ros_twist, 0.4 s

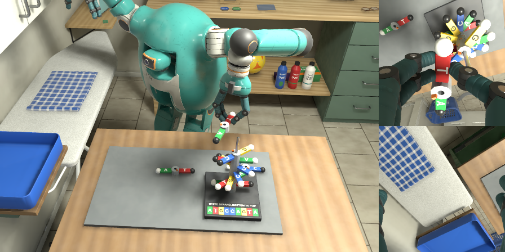R 313 -201 459, 0 0 -100, 0 100 0, 126, tips 0 -75 146, 12 74 147, -12 74 147. L 396 469 304, 14 -2 -99, -10 99 -3, 12, tips 0 16 145, 12 -13 148, -12 -13 146. Base. Camera 1139 822 949, -64 -43 -64, -56 83 0

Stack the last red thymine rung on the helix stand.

right_twist: {linear: {x: 0.000, y: 0.000, z: 0.000}, angular: {x: 0.00, y: 0.00, z: 0.00}}
right_gripper: {position: 0.126}
right_thumb: {thumb_x: 0.000, thumb_y: 0.000, thumb_z: 0.000}
right_index: {index_x: 0.000, index_y: 0.000, index_z: 0.000}
right_middle: {middle_x: 0.000, middle_y: 0.000, middle_z: 0.000}
left_twist: {linear: {x: -0.025, y: 0.085, z: -0.003}, angular: {x: 0.00, y: 0.00, z: 0.21}}
left_gripper: {position: 0.001}
left_thumb: {thumb_x: 0.000, thumb_y: 0.003, thumb_z: 0.001}
left_index: {index_x: 0.000, index_y: -0.002, index_z: 0.000}
left_middle: {middle_x: 0.000, middle_y: -0.003, middle_z: 0.000}
cmd_vel: {linear: {x: 0.000, y: 0.000}, angular: {z: 0.000}}
